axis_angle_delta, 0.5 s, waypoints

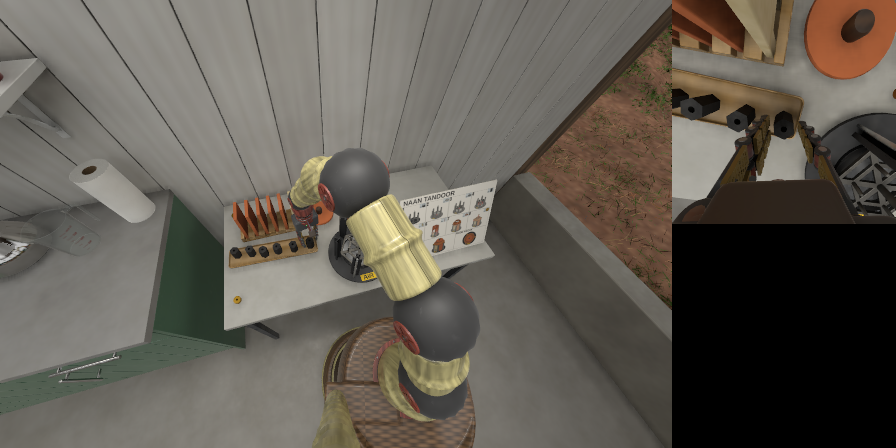R 515 325 67, -1 0 -100, 48 -88 0, 45. Base. Camera 47 198 922, 54 1 -84, 3 -100 0

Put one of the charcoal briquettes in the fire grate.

position: -0.2 -0.1 -1.1; rotation: 0.54 -0.80 -0.28 0.2; gripper: 2.7
base: -0.1 0.0 0.0
